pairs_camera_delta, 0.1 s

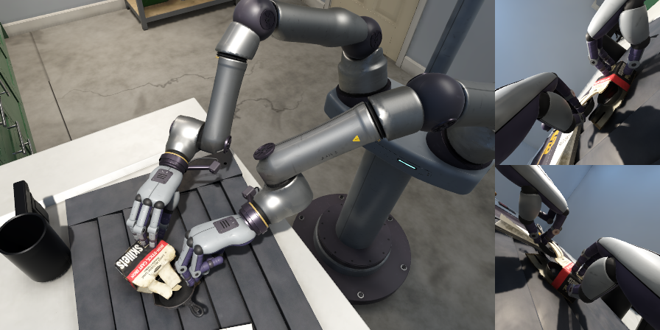R -197 154 750, -21 96 18, -23 13 -96, 27, tips 17 29 137, 24 72 138, 6 73 137, -13 68 134. L -108 213 680, -39 87 29, 81 17 57, 0, tips 17 -41 136, 23 -55 137, 6 -55 138, -11 -27 70. Camera 745, 1 -64 -77

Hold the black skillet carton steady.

R: position x=+0 y=+1 z=+1 rotation rx=+0.1 ry=+0.0 rz=+0.0 grip=-15 thumb thumb_x=+0 thumb_y=+5 thumb_z=-1 index index_x=+0 index_y=-4 index_z=-1 middle middle_x=+0 middle_y=-1 middle_z=+0 ring ring_x=+0 ring_y=-2 ring_z=+0 | L: position x=-6 y=-3 z=+16 rotation rx=+2.0 ry=-1.9 rz=+1.6 thumb thumb_x=+0 thumb_y=-23 thumb_z=-10 index index_x=-1 index_y=+15 index_z=-7 middle middle_x=+0 middle_y=+13 middle_z=-7 ring ring_x=+0 ring_y=+0 ring_z=+0
